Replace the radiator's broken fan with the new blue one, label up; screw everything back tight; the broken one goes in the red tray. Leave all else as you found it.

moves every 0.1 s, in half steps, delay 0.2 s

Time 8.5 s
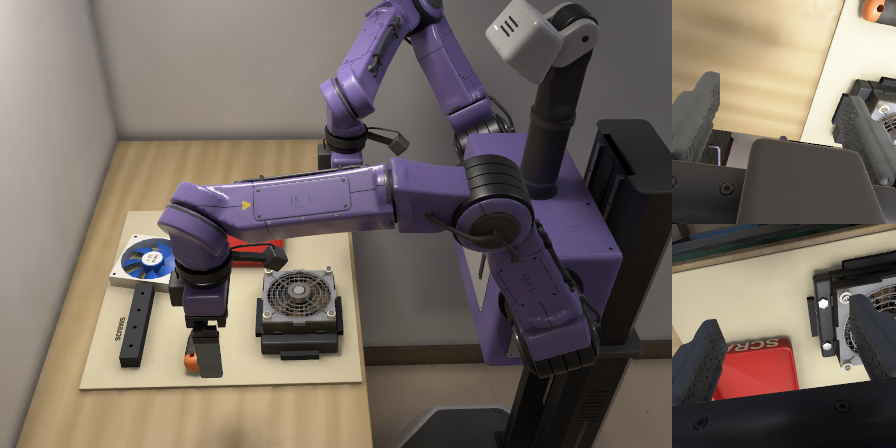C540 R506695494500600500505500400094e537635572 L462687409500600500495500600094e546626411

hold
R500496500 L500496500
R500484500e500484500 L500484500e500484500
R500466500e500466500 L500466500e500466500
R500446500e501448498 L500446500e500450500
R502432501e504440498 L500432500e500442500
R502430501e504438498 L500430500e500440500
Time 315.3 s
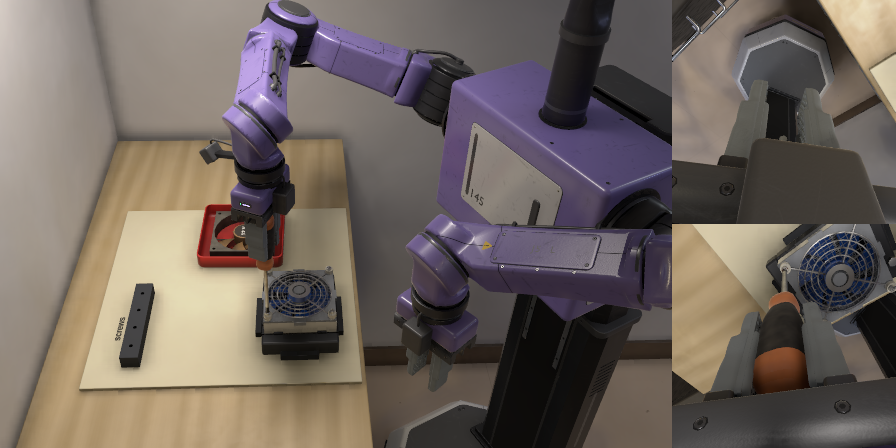C540 R475680450499600499546501589030e480632534 L533692400500600500431500573026e602608362

R500506500498670499500
R500506500500670497500e524448494
R500506500500670497500
R500506500500670497500e529446488
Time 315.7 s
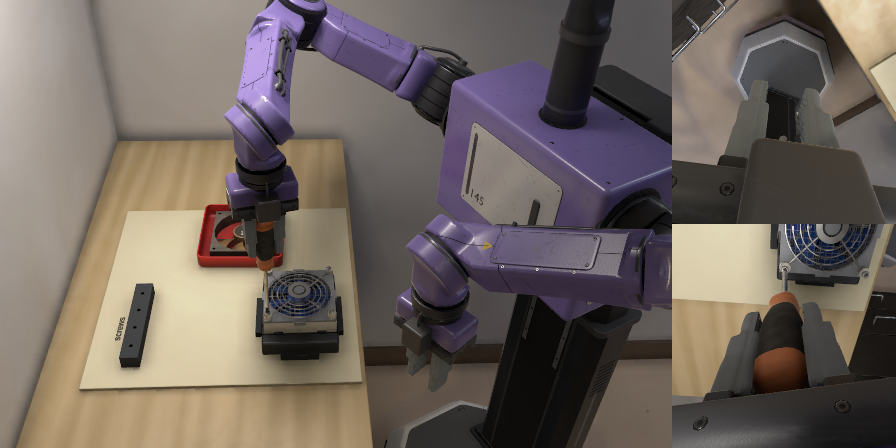C540 R476680450499600499598501519030e483624533 L533692400500600500431500573026e602608362

R501506498501668498500
R501506498500668497500e535446483
R501506498500668497500e538446480
R500506500500670497500
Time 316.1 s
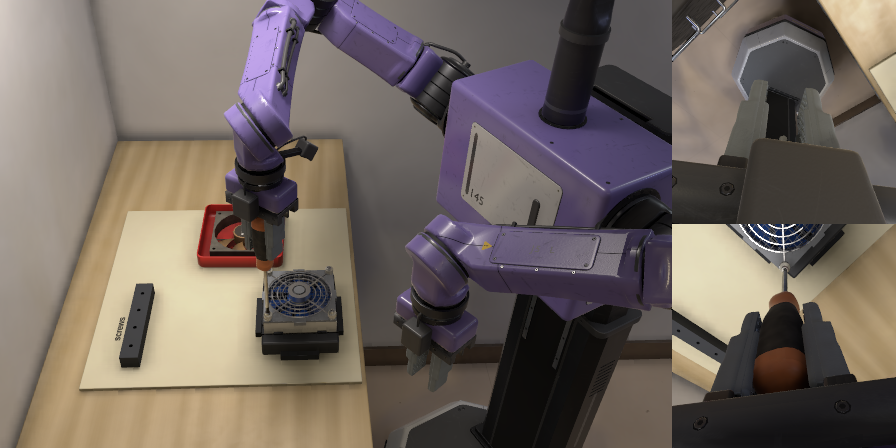C540 R475680450499600500577501436030e488615532 L533692400500600500431500573026e602607362

R501508498498670499500e545444475
R501508498500670500500e549444470
R501508498500670500500e551446467
R501508498501670498500e556446461
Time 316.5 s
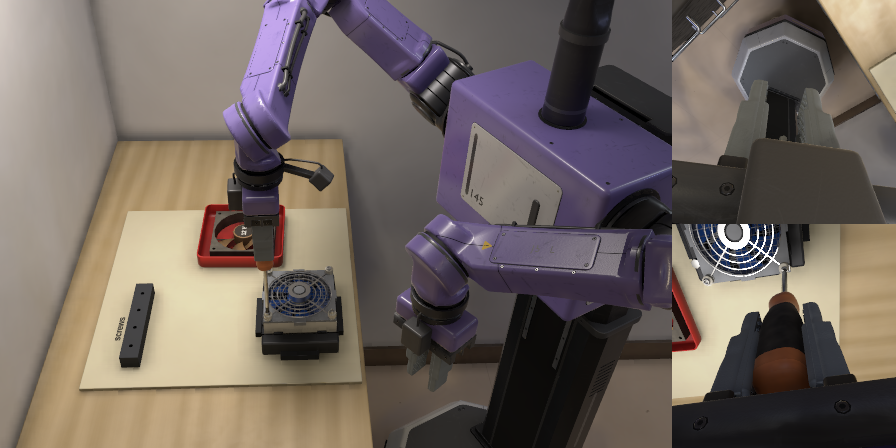C540 R475680450500600501498501400030e494606529 L533692400500600500431500573026e602608362

R500508500500670497500e562448458
R500508500500670497500e570448449
R502504501500648500500e578450442
R503498500500600500500e568460450
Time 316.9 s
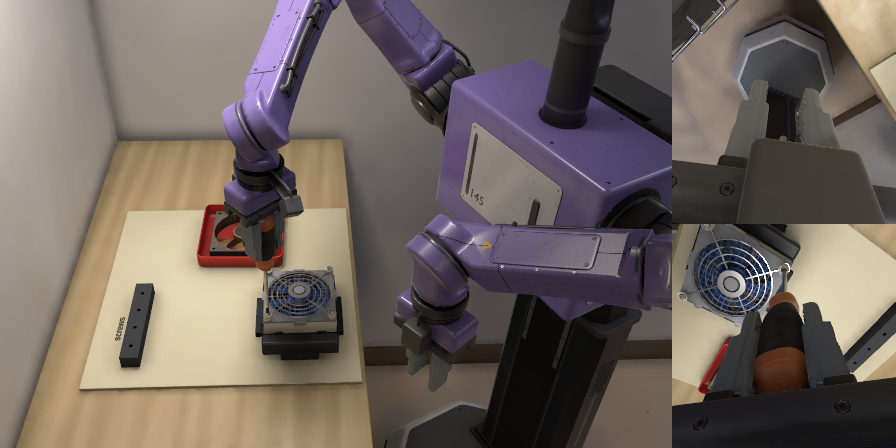C540 R475680450500600500421500439030e502598524 L533692400500600500431500573026e602607362

R503492500500532500500e546476468
R501492498501452498500
R500492500501392498500e465520526
R502496501500356500500e436538548
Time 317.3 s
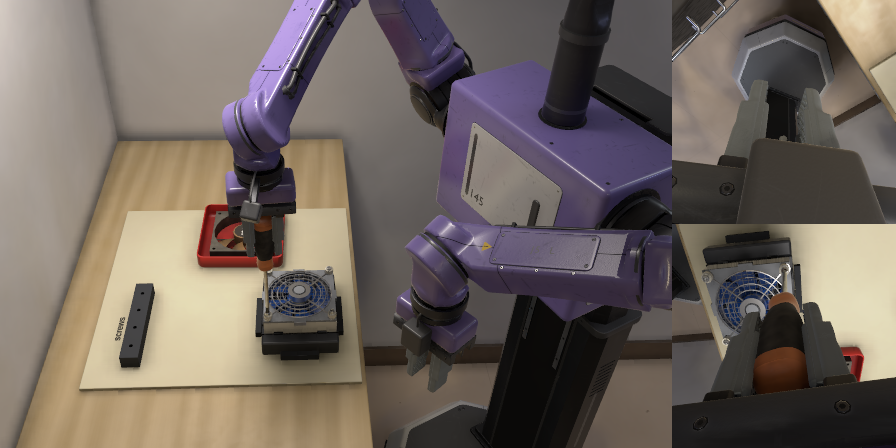C540 R475680450500600500401500484030e513591517 L533692400500600500431500573026e602608362

R499498502500342500500
R499500502498338499500e429552550
R497500500498336499500
R500500500498336499500
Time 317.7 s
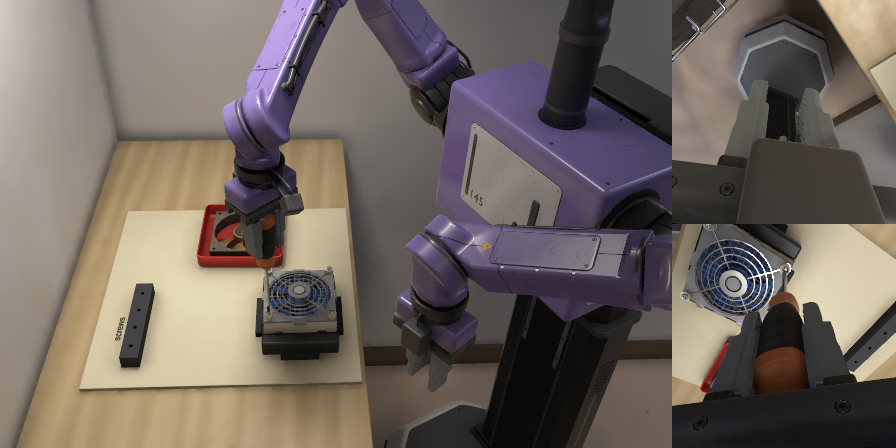C540 R476679450500600501436501423030e507595521 L533692400500600500431500573026e602608362

R500498500499336502500
R500498500499336502500e453552528
R500498500499336502500
R500500500500336500500e452560522
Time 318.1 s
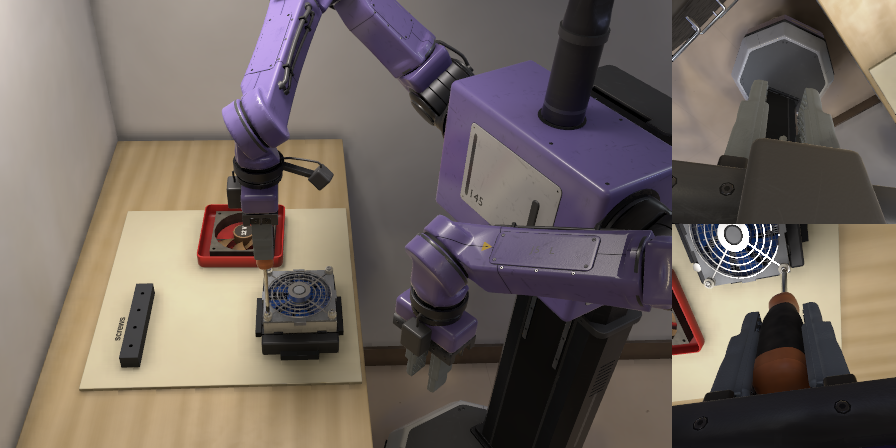C540 R476679450500600500517500401030e497602527 L533692400500600500431500573026e602608362

R500500500500336500500
R500500500500336500500
R500500500500334500500e464560514
R500500500500334500500
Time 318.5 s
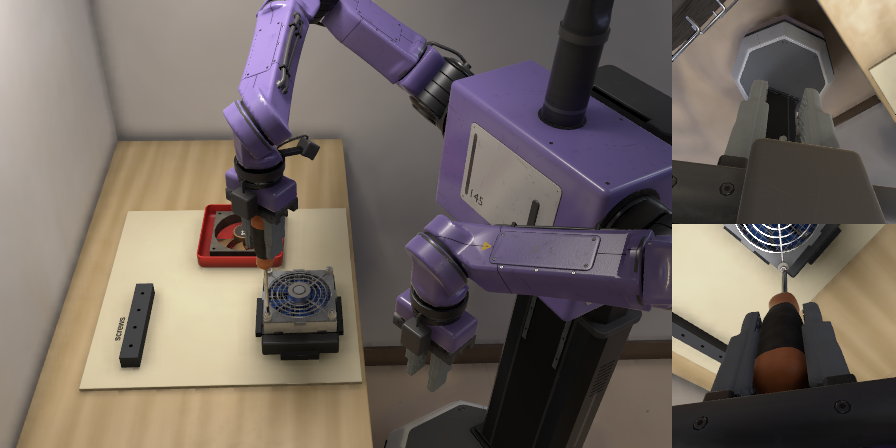C540 R476679450500600500586500449030e490611531 L533692400500600500431500573026e602608362

R500500500500334500500
R497500500499336502500e471558507
R500500500499336502500
R500500500499336502500e475558505
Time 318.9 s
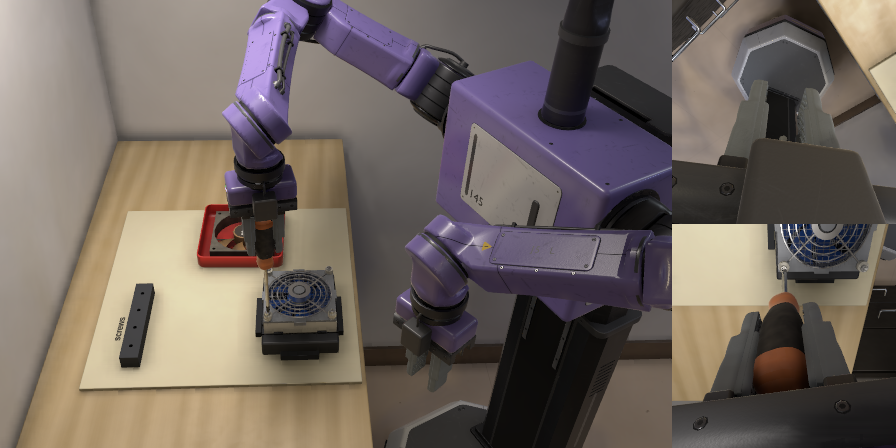C540 R475679450500600500594500534030e485619533 L533692400500600500431500573026e602608362

R502500501500336500500
R500498500500334500500e480556499
R500502500500356500500
R500510500500402500500
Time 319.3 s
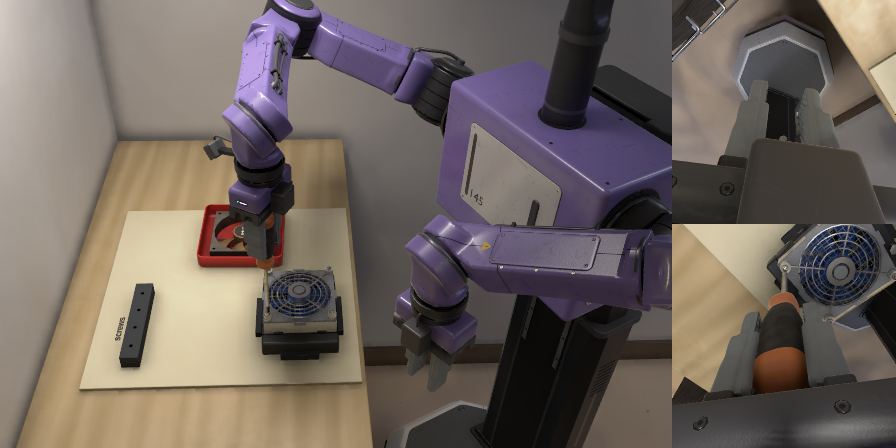C540 R476679450500600499535501594030e481628534 L533692400500600500431500573026e602608362

R500514500500470500500
R502512501500548500500
R501506498498608499500e509472505
R501506498500646500500
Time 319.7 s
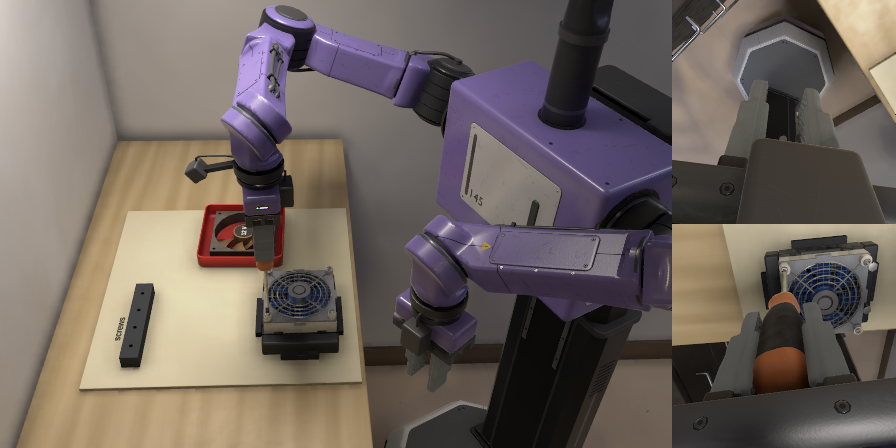C540 R475680450500600500487500599030e479634533 L533692400500600500431500573026e602608362

R500506500500662497500e516456500
R498506499500666497500
R500506500500668497500e520452498
R500506500500668500500
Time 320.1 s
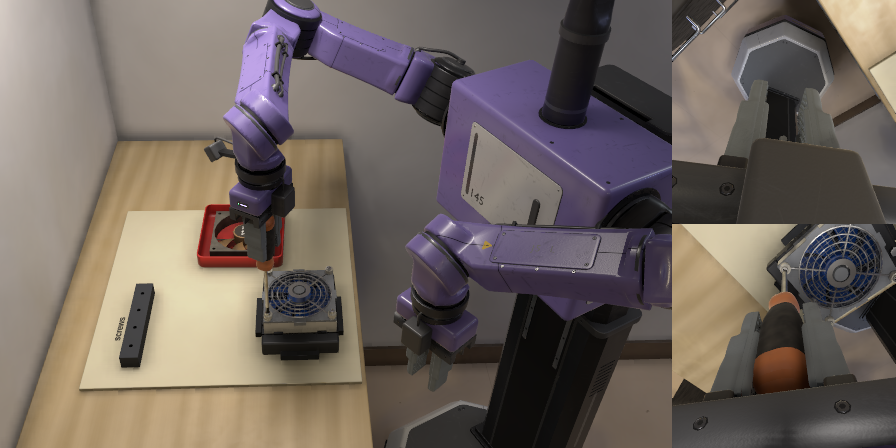C540 R475680450499600499554501584030e481628534 L533692400500600500431500573026e602607362

R501506498500668500500e525450492
R500506500501668498500
R500506500500668497500
R500506500500668497500e533444486
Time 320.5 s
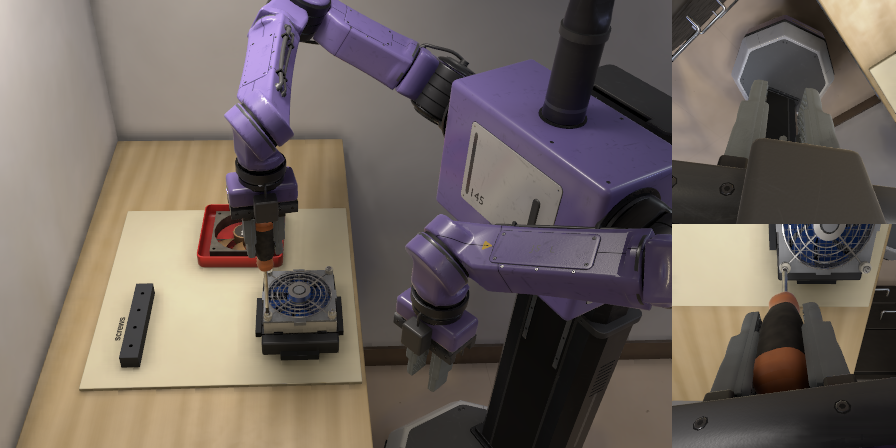C540 R476680450499600500599501513030e485620533 L533692400500600500431500573026e602607362

R500506500498668499500
R500506500498670499500e538446480
R501506498500670497500
R501508498500670497500e547446472
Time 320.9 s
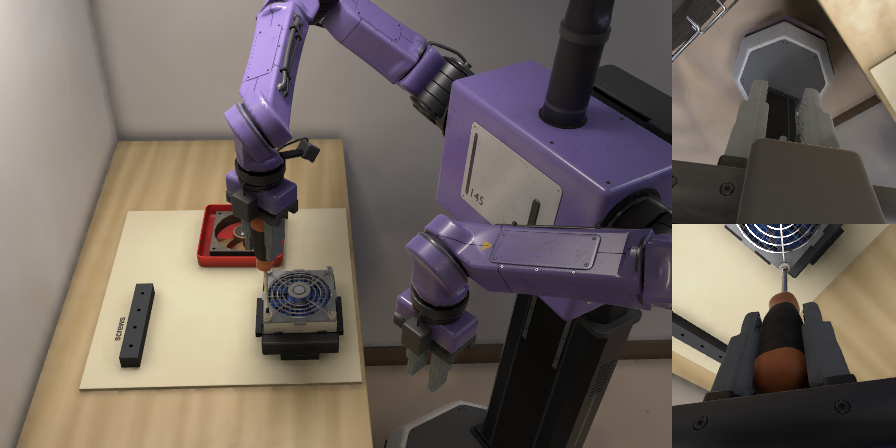C540 R475680450499600500574501433030e490612531 L533692400500600500431500573026e602607362

R501508498500668497500e550446469
R500508500500668500500e553448466
R500508500500668500500e558448463
R500508500501668498500e563450456
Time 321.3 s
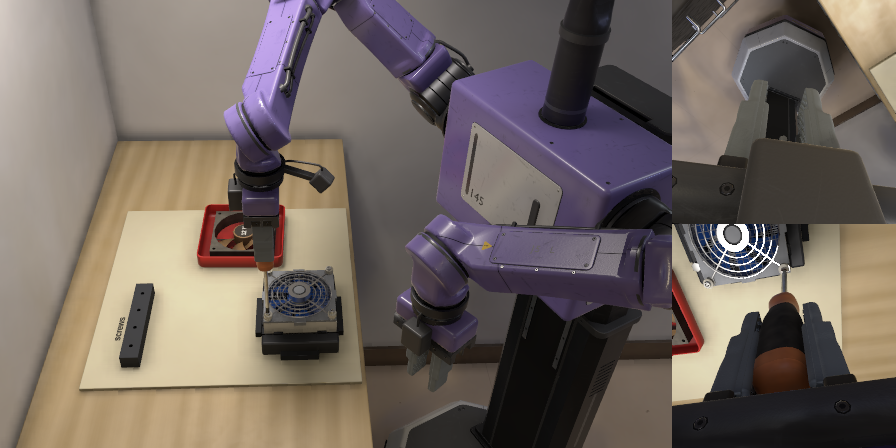C540 R476680450500600501496501400030e497603527 L533692400500600500431500573026e602607362

R499508502500648497500e556458458
R499508502501602498500e539474470
Re520488483
hold
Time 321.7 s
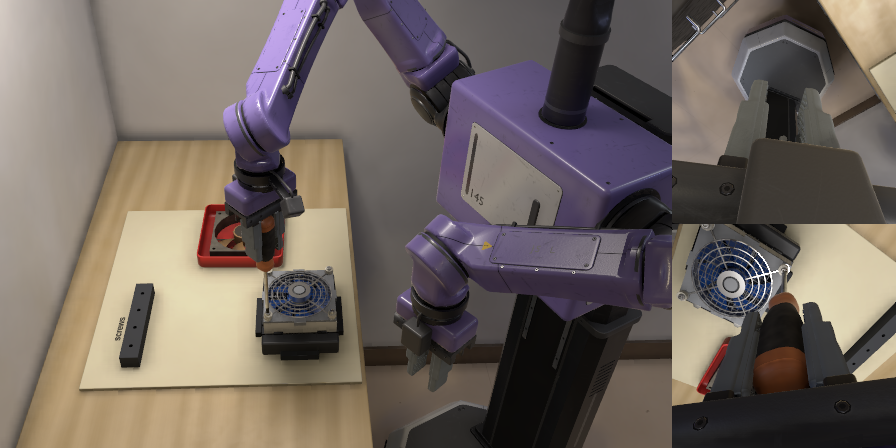C540 R475680449500600500423500436030e506595521 L533692400500600500431500573026e602608362

hold
hold
hold
R500508503501550498500
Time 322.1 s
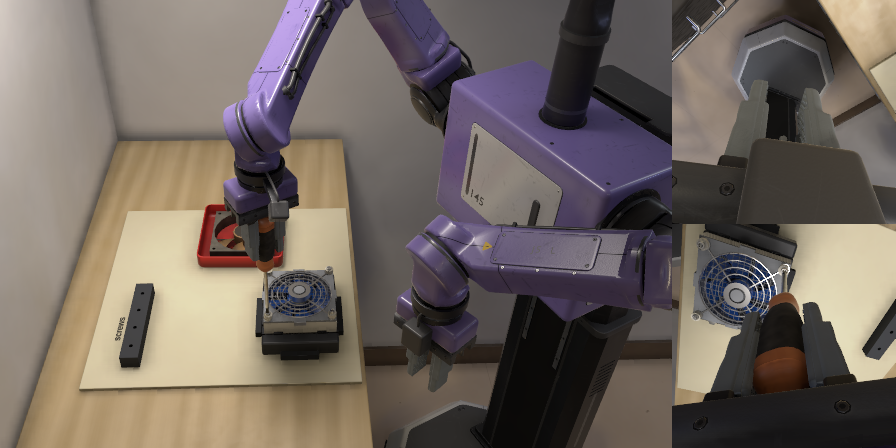C540 R476680449500600500415500448030e509593519 L533692400500600500431500573026e602608362

R502506501501592498500e537480469
R502500501501594498500
R502494501501556498500
R502492501501482498500
R500492503500416497500e463518531
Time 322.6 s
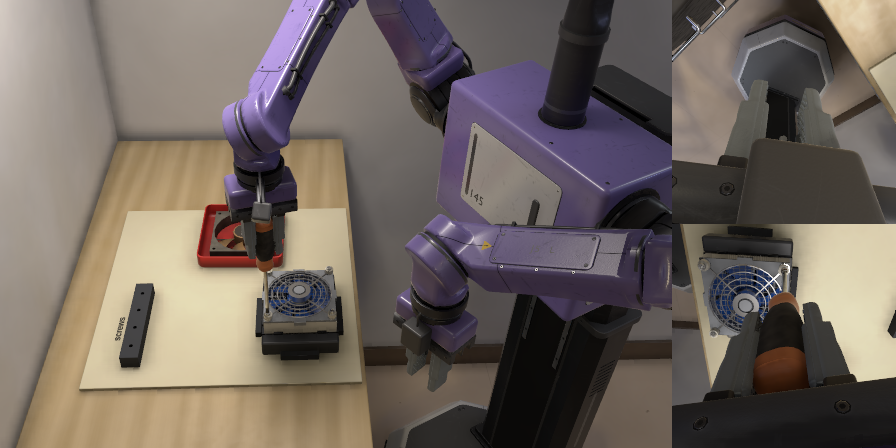C540 R475680450500600500403500477030e513591516 L533692400500600500431500573026e602608362

R500494503500370497500e441532545
R499498502498346499500
R497500500498338499500e433548548
R498500499499336502500
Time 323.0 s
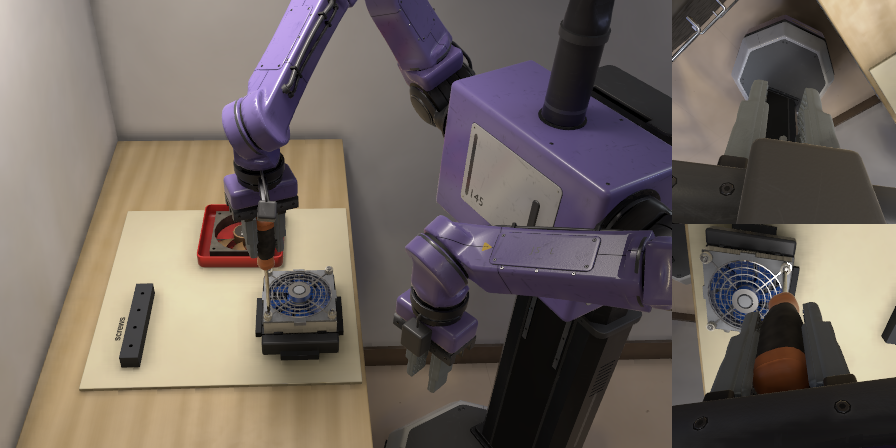C540 R476679450501600501411501454030e510593519 L533692400500600500431500573026e602607362

R498498499499336502500e437556541
R500498500499336502500
R499498502500336500500e443560533
R499500502500336500500
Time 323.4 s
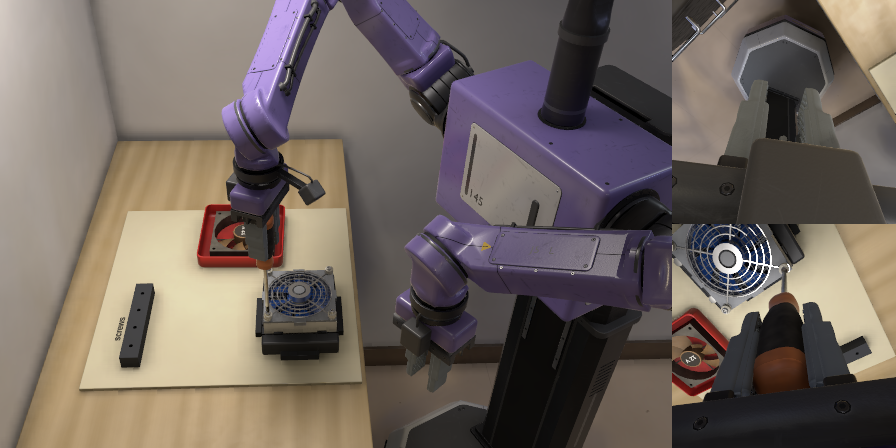C540 R476680450500600501476501403030e500600526 L533692400500600500431500573026e602608362

R500500500500336500500e452562525
R500500500500336500500
R500500500500336500500e459562518
R500500500500336500500
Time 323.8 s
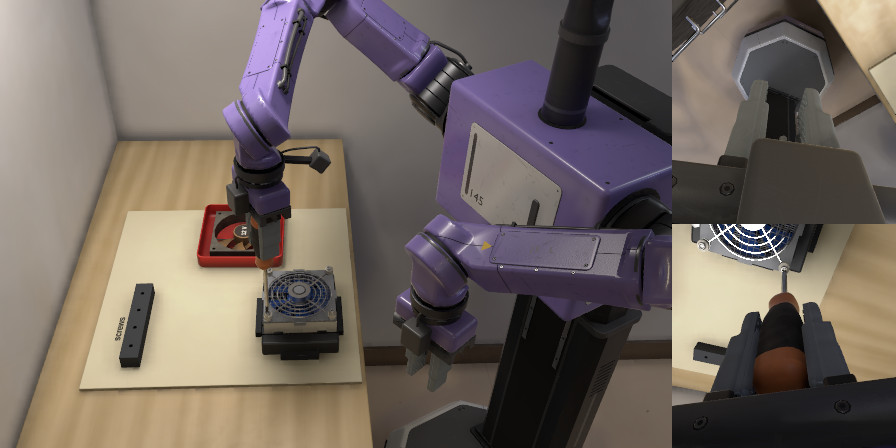C540 R475679450500600500559501419030e492609530 L533692400500600500431500573026e602607362

R500500500500334500500
R500500500500334500500e469558508
R500500500500334500500
R500500500498336499500
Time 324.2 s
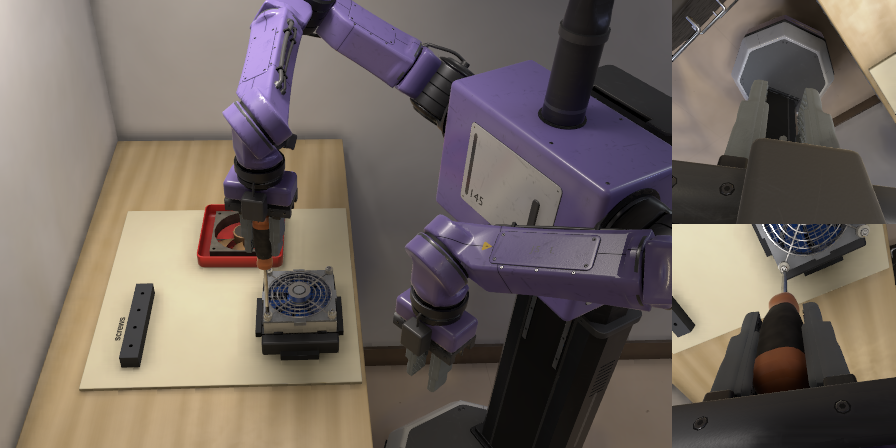C540 R475679450499600500600501493030e486617533 L533692400500600500431500573026e602607362

R500500500498336499500e476556503
R500500500498336499500
R500500500499334502500e479560498
R500500500499342502500
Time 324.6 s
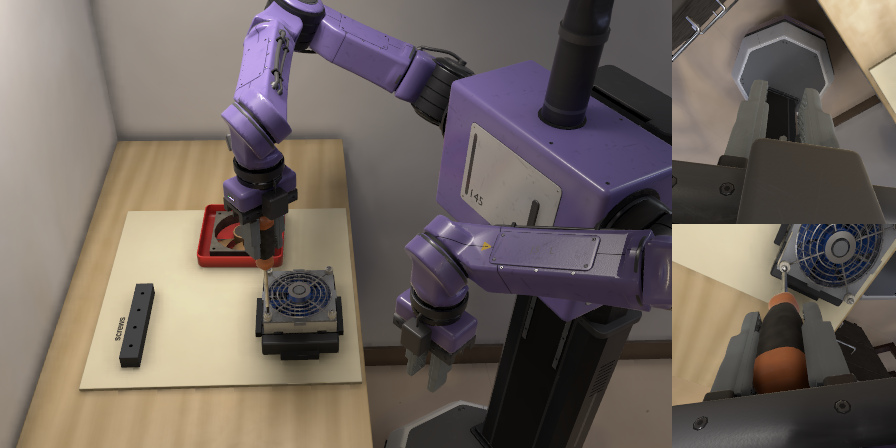C540 R475679450500600500570500572030e482626533 L533692400500600500431500573026e602607362

R500506500499384502500
R502512501500440500500
R502512501500520500500
R503510500500586500500e506480502
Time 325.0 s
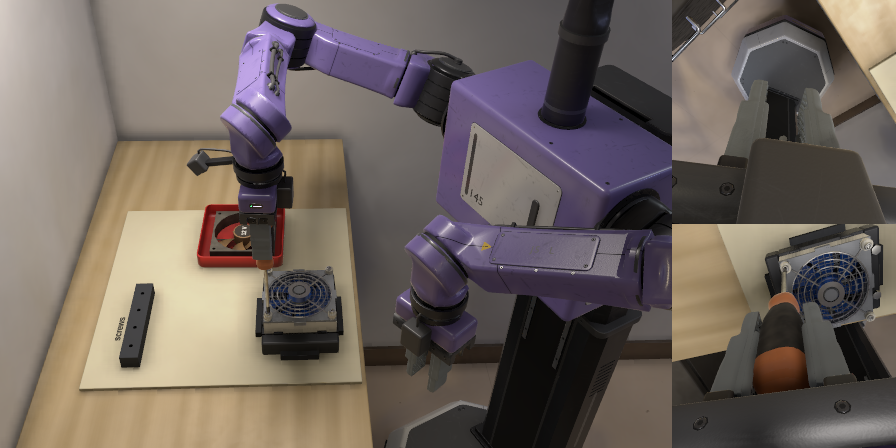C540 R475680450500600499494501600030e479634533 L533692400500600500431500573026e602608362

R501506498498634499500e512464505
R501506498500656497500
R500506497500664497500e518450500
R498506499500666497500
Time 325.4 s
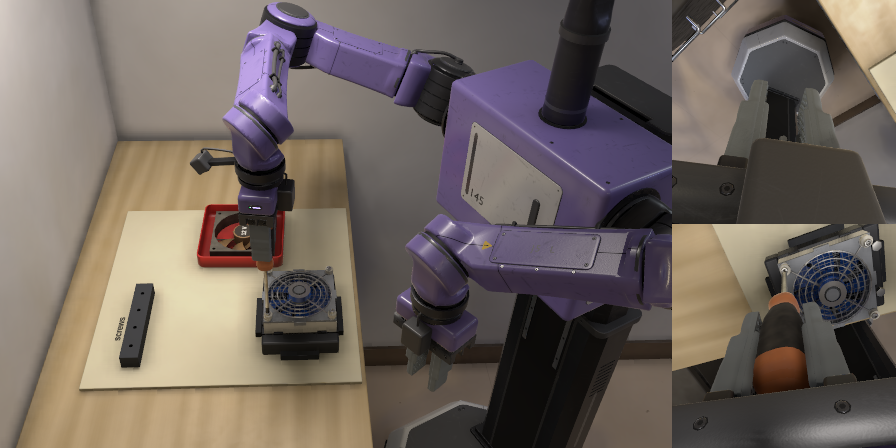C540 R476681450499600499517501598030e480632534 L533692400500600500431500573026e602607362

R500506500500668497500e521452497
R500506500498668499500
R500506500498668499500e525450492
R500506500498668499500
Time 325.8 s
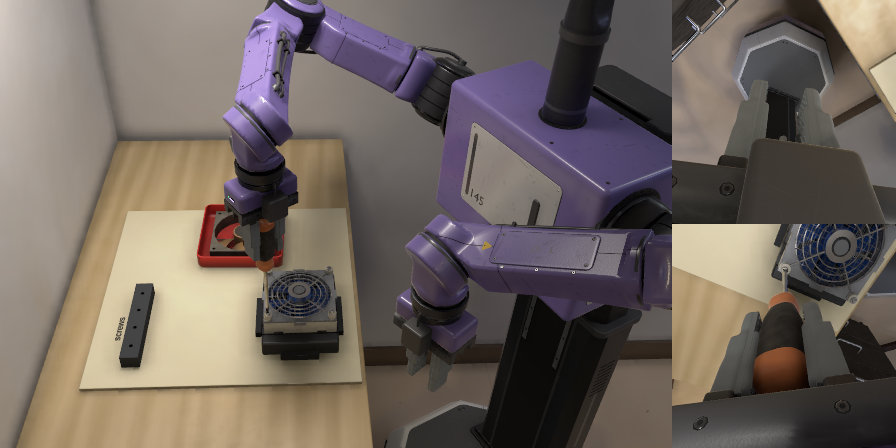C540 R475681450499600500586501552030e483624533 L533692400500600500431500573026e602608362

R501506498500668497500e530446486
R501506498501668498500
R501506498500670497500e535446480
R500506500500670497500
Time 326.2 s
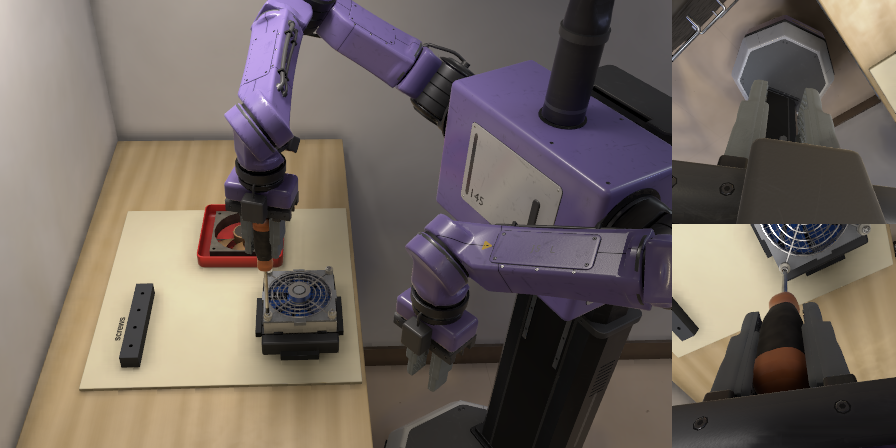C540 R475681450499600500595501468030e487616532 L533692400500600500431500573026e602608362

R500506500498670499500e542446478
R500506500498668499500
R500506500500668497500e550446469
R500506500501668498500
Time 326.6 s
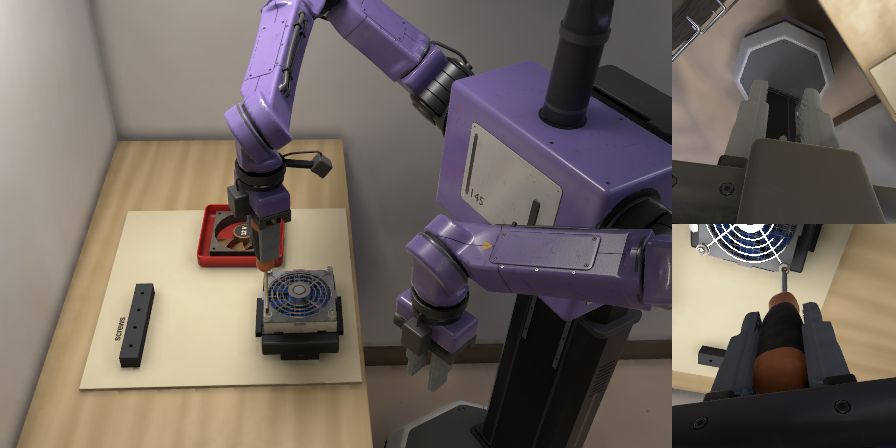C540 R476681450499600501536501407030e493607529 L533692400500600500431500573026e602607362

R500506500501668498500e558450460
R500508500501668498500
R500508500501668498500e561456452
R500506500501662498500e571458444
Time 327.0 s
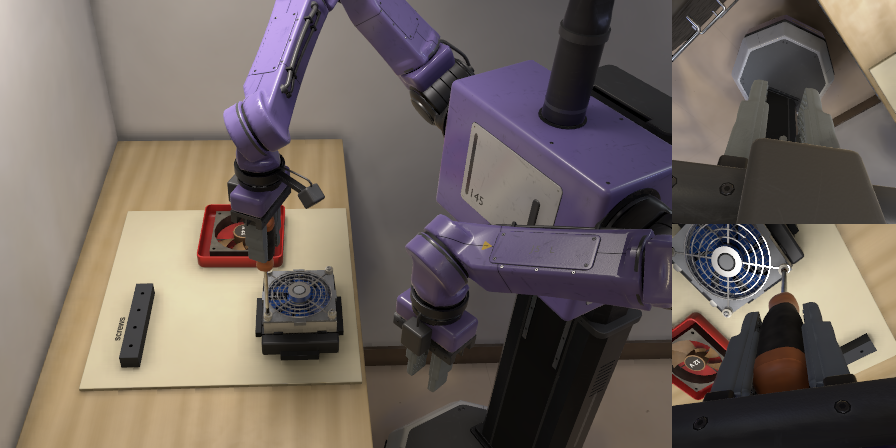C540 R476681450500600500452500412030e502598524 L533692400500600500431500573026e602607362

R500500500501622498500e563466451
R500494500501566498500
R502492501501484498500
R502492501501416498500
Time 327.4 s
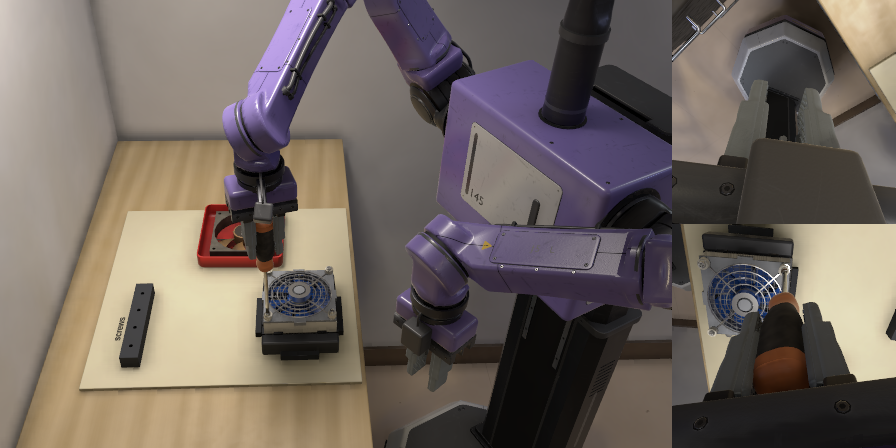C540 R475681450500600500403500476030e512592517 L533692400500600500431500573026e602608362

R500494503498368499500e439532548
R499498502498346499500
R497500500498338499500e425552554
R497500500498336499500
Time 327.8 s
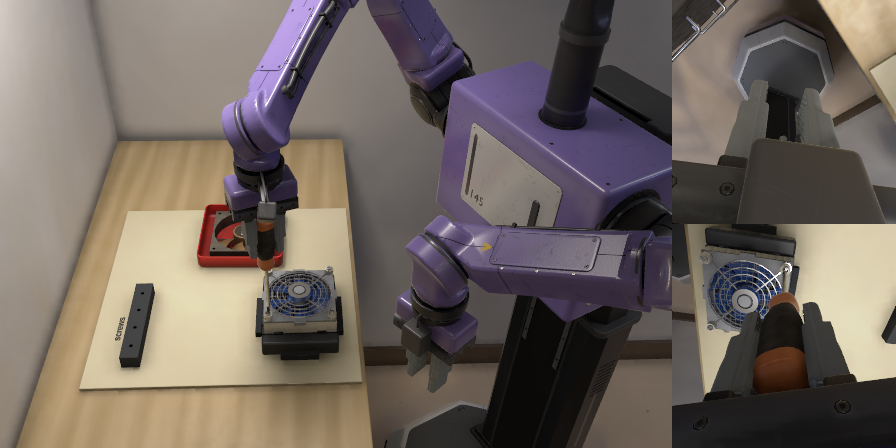C540 R476680450501600501411501454030e511592518 L533692400500600500431500573026e602608362

R498498499499336502500
R500498500499336502500
R502498501499336502500
R502500501500336500500e451556527
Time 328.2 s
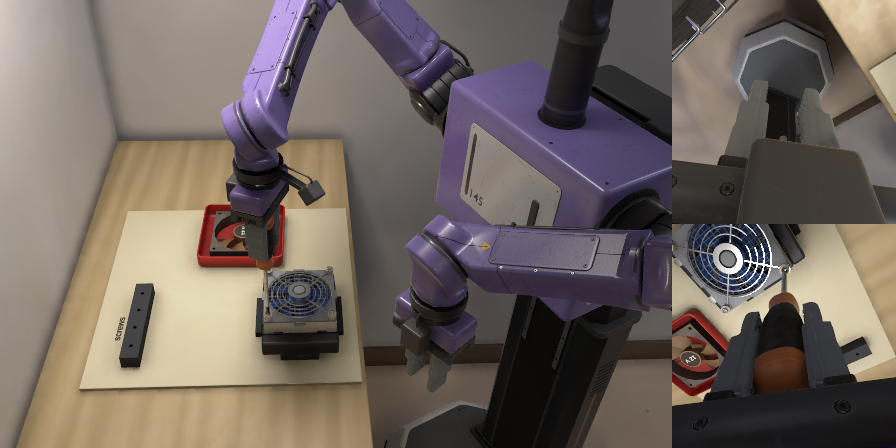C540 R475680450501600501476501403030e500600525 L533692400500600500431500573026e602608362

R500500500500336500500
R498500499500336500500e452562522
R497500500500336500500
R500500500500336500500e462560517
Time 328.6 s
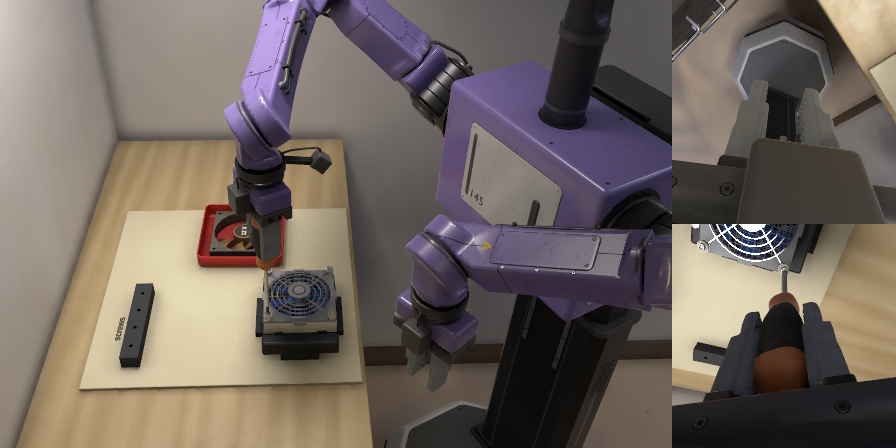C540 R476680450500600500559501419030e493608530 L533692400500600500431500573026e602608362

R500500500500336500500
R500500500500336500500e468560513
R500498500500334500500
R500500500500334500500
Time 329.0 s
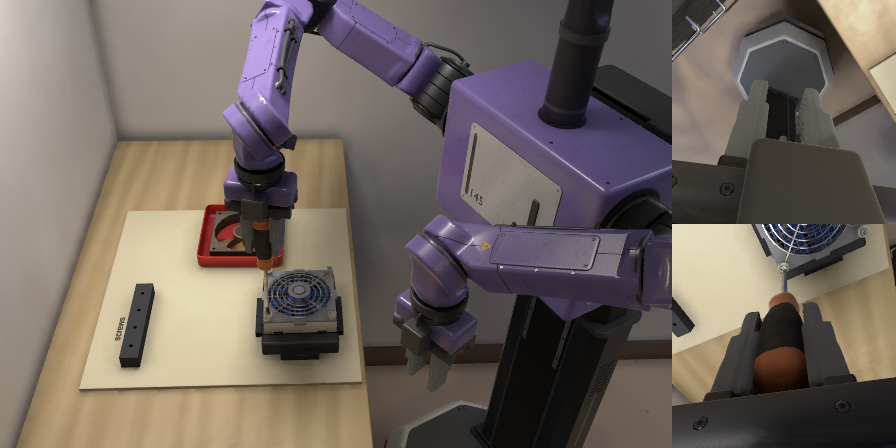C540 R476680450500600500600500493030e487617532 L533692400500600500431500573026e602607362

R500500500500334500500e475558505
R500500500498336499500
R500500500498336499500
R499500502497344500500e483552501
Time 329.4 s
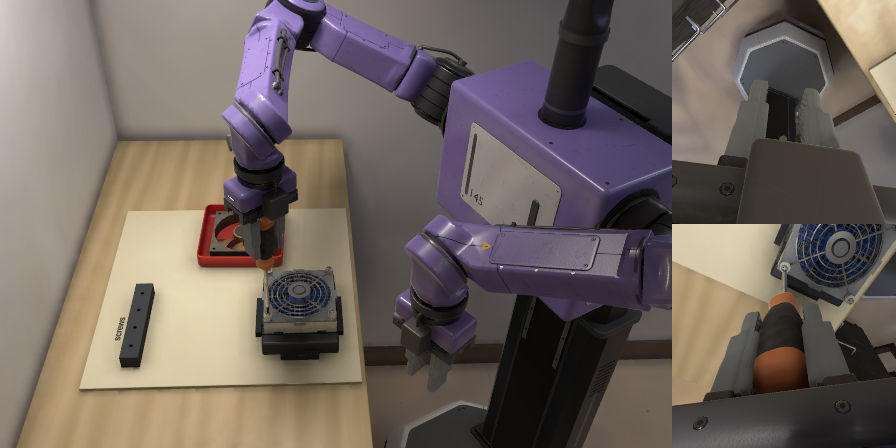C540 R475680450500600500569500572030e483625533 L533692400500600500431500573026e602607362

R500506500499384502500
R502512501499438502500
R502512501500518500500
R503510500500586500500e506480502
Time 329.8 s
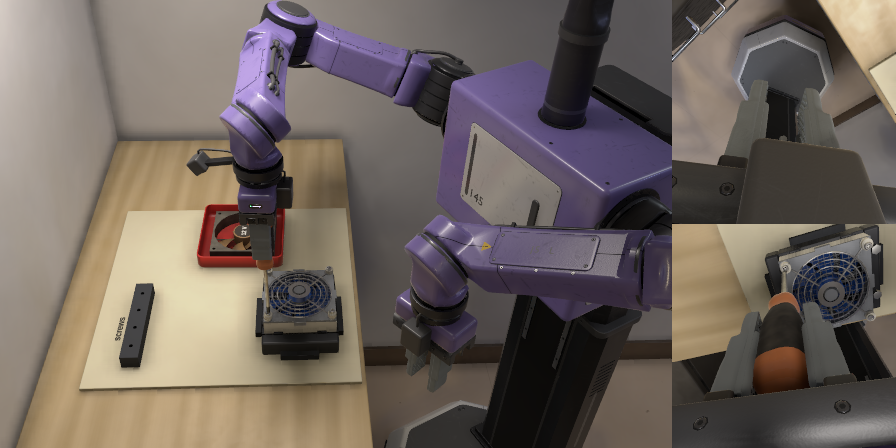C540 R475680450501600499495501600030e480633533 L533692400500600500431500573026e602608362

R501506498500634497500e512464502
R501506498500648497500
R500506497500616497500
R501506498500572497500
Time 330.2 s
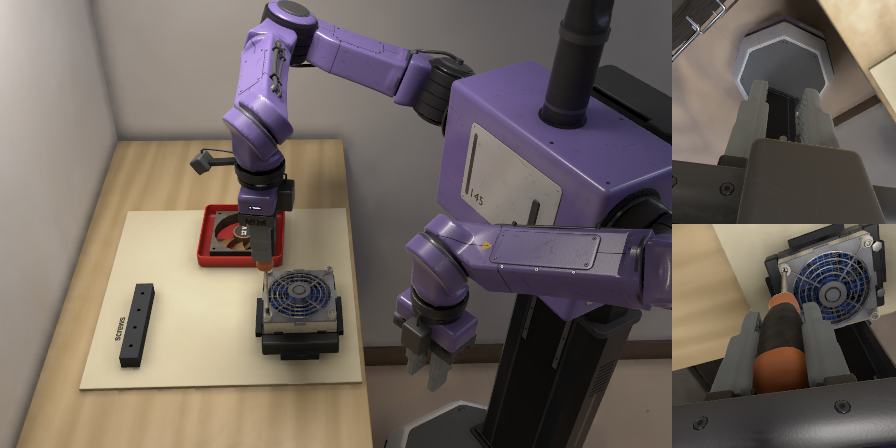C540 R475681450499600499517501598030e480631534 L533691400500600500431500573026e602607362

hold
hold
hold
hold
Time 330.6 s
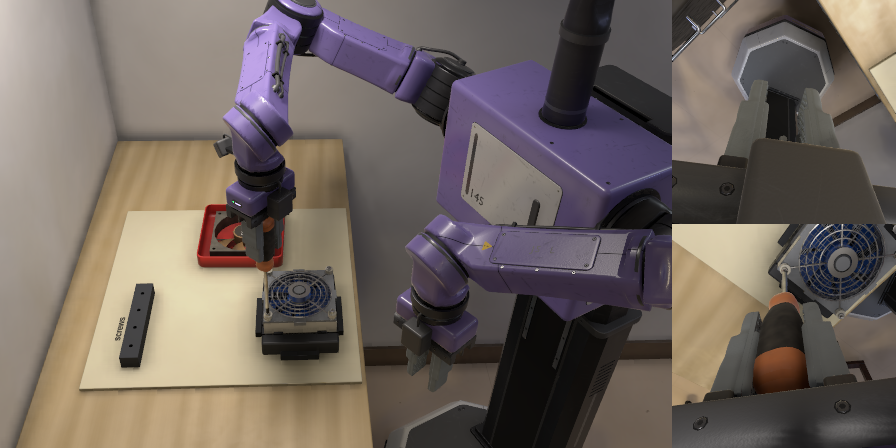C540 R475681450499600500562501578030e482626533 L533692400500600500431500573026e602608362

R501506498498550499500e504492501
R501506498498598499500
R501506498498640499500e518460497
R501506498498658499500
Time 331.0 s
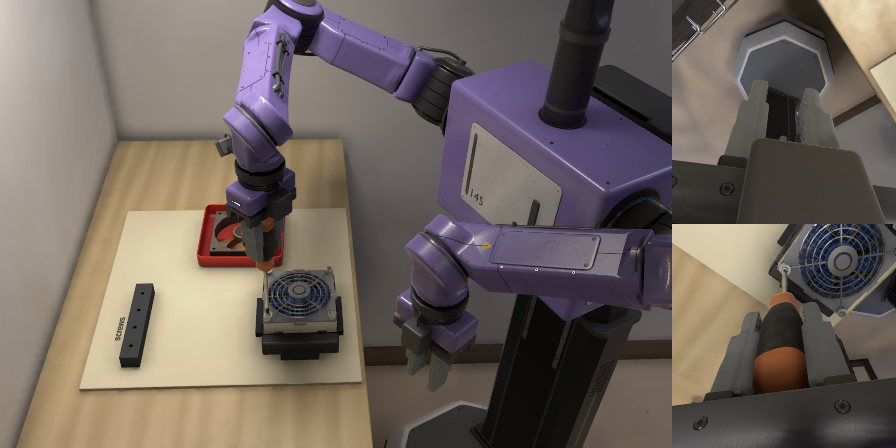C540 R475681450499600500565501576030e482626534 L533692400500600500431500573026e602608362

R500506497500666497500e525450492
R498506499500668497500
R498506499500668497500e530448486
R500506500498668499500
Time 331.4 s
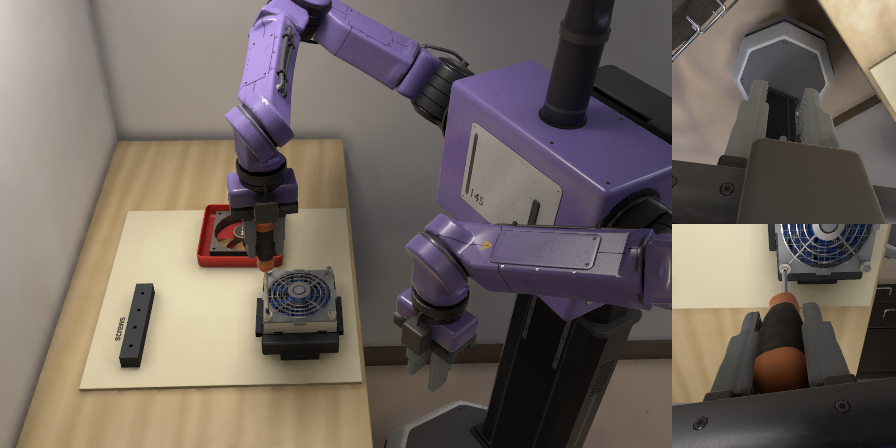C540 R476681450499600500599501511030e486619533 L533692400500600500431500573026e602608362

R500506500498668499500e538444483
R500506500500668500500
R500508500498670499500e545446475
R500508500501670498500e549446470
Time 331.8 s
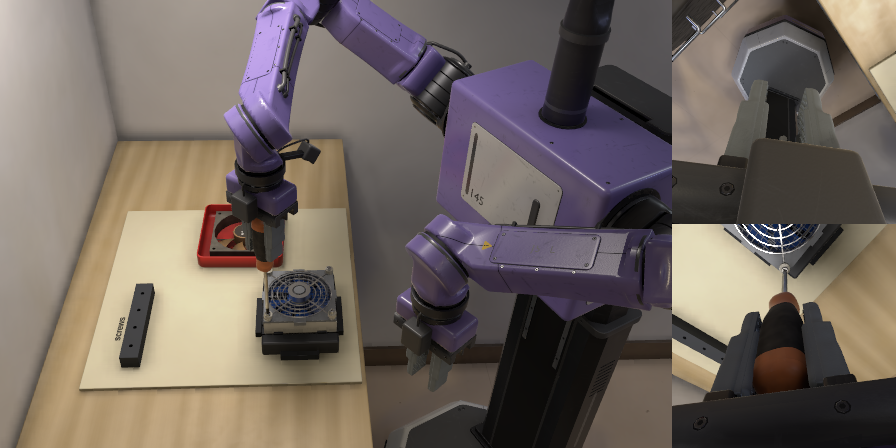C540 R476681450499600500572501431030e491610530 L533692400500600500431500573026e602607362

R500508500500670500500e551448467
R500508500501668498500e556448461
R500508500501668498500e560448457
R500508500500668497500e564452452
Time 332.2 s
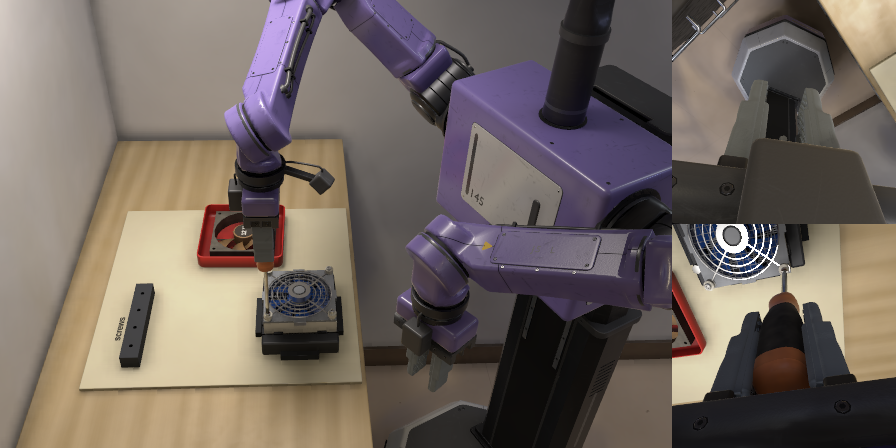C540 R476681450499600501493501400030e498602526 L533692400500600500431500573026e602608362

R500508500501670498500e567456449
R500506500501662498500e565462448
R500500500501620498500
R502494501501564498500
